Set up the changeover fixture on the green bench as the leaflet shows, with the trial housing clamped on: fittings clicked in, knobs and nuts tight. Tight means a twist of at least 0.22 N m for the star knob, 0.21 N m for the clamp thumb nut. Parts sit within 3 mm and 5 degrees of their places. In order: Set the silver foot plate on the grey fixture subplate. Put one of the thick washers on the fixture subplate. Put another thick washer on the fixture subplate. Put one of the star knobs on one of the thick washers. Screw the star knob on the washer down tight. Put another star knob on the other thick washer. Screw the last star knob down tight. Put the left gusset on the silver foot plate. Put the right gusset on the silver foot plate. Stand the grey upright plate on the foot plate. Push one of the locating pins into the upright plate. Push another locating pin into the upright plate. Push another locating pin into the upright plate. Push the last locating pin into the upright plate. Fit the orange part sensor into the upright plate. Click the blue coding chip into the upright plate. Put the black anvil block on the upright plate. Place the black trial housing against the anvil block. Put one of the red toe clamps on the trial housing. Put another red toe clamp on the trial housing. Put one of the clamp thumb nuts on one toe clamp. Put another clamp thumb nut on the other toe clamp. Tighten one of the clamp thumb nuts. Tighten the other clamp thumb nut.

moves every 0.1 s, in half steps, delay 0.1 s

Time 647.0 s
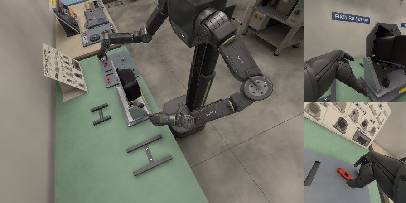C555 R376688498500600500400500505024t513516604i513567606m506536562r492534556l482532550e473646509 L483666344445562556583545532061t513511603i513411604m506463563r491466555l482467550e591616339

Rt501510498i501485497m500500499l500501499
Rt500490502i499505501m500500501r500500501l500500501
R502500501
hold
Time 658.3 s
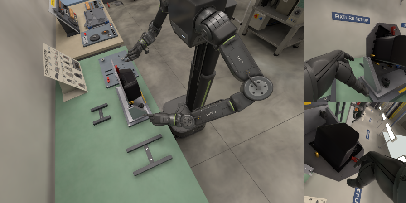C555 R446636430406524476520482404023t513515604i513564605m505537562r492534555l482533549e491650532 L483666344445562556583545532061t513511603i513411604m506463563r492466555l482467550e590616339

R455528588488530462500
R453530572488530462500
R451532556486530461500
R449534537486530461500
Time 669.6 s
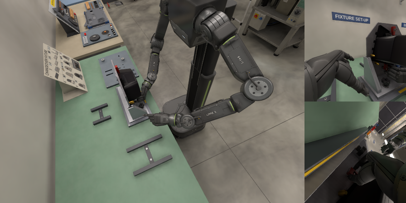C555 R449685385409500459541509409006t513526604i513551605m505538553r492536547l482535542e494658494 L483666344445562556583545532061t513511603i513411604m506463563r492466555l482467550e591616339

R486498495
R488500496
R488500496
R488498496
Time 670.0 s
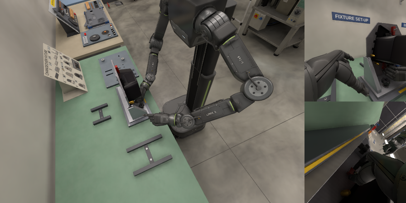C555 R447685384409501459541509409006t514526604i513551605m505538553r492536547l482535542e492657492 L483666344445562556583545532061t513511603i513411604m506463563r492466555l482467550e591616339

hold
hold
hold
hold
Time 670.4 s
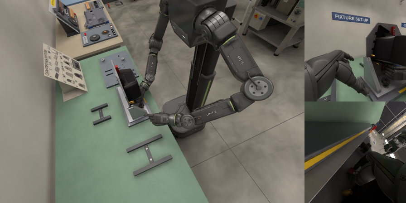C555 R446685383409500459541509409006t514526604i513551605m505538553r492536547l482535542e491657491 L483666344445562556583545532061t513511603i513411604m506463563r492466555l482467550e591616339

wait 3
Rt500510497i501490497
R499498502t501500500i500499500
Rt500499500i500501500
Rt500499500i500502500
Rt500498500i500502500
Rt500497500i500502500
Rt499494500i500506500m500498503r500500502l500499503
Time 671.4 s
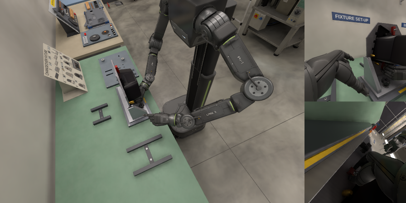C555 R446685383409501459541509409010t514524604i513554606m505538553r492536547l482535542e491657491 L483666344445562556583545532061t513511603i513411604m506463563r491466555l482467550e591616339

Rt499493500m500499503r500499503
Rt499493500m500499506r500498506l501499505
Rt499494500m500500505l500499503
Rt499496501m500500505r500500503
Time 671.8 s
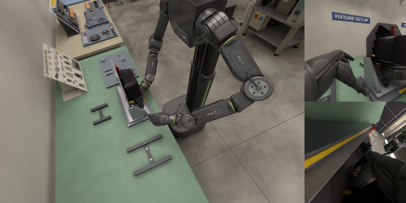C555 R446685383409501459541509409018t513518604i513559606m505537558r492534551l482534547e491657491 L483666344445562556583545532061t513511603i513411604m506463563r492466555l482467550e591616339

Rt499497501m500500502r500500502l500500501
R510498507t499492500i500506500m500500502r500500503l501500503
R525498513t499488500i500509500m500500502
R547500521t499492500l500500501
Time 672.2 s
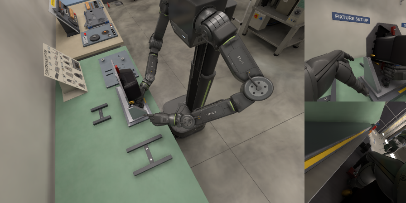C555 R446685383409501459541509409025t512512605i513563606m505536561r492534555l482533549e491657491 L483666344445562556583545532061t513511603i513411604m506463563r492466555l482467550e591616339

R565498529t500499500
R582498536t501503500
R596498541
R591492552498502496500l501500501
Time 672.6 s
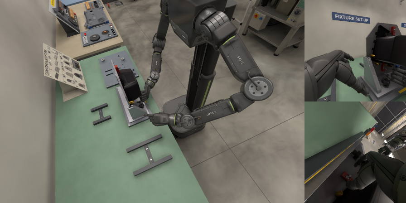C555 R457685388409501459541509409031t512509605i513568606m505537563r492534556l482533550e497659497 L483666344445562556583545532061t513511603i513411604m506463563r492466555l482467550e591616339

R571484570494508488500
R538474588491516479500
R501466602489522470500
R477460609487526466500e519488584
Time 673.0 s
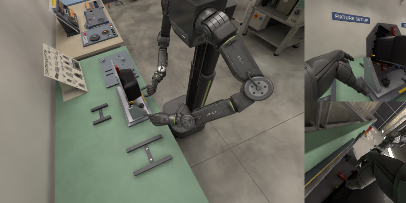C555 R468683399407507464537503407030t513510605i513568606m505537563r492534556l483533550e507662508 L483666344445562556583545532061t513511603i513411604m506463563r492466555l482467550e590616339

R461456610487528464500
R457456609487528464500
R457458609488528462500
R455462608488530462500
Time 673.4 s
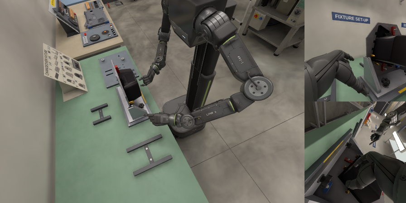C555 R462677418406525476522490403030t513510605i513568606m505537563r492534556l483533550e509659522 L483666344445562556583545532061t513511603i513411604m506463563r492466555l482467550e590616339

R455468605486530461500
R451476603486530461500
R451484600486530461500e482462563
R449490596488528462500
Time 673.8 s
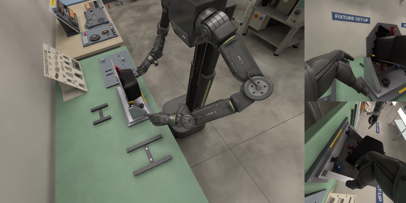C555 R454673435412545489503480402030t513510605i513568606m505537563r492534556l483533550e507654535 L483666344445562556583545532061t513511603i513411604m506463563r492466555l482467550e590616339

R448498593488528462500
R447500592488528462500
R448502591488530462500
R447502592488530462500
